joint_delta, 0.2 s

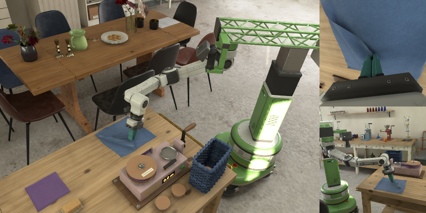R joints -21 80 -67 39 -114 78 91, 859 510 882, 18 26 -95, -54 -78 -31, 7. Torso joints 327. Camera 712 1565 1966, 0 -78 -63, -100 -5 5

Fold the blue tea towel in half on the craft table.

R516504491547487482493499
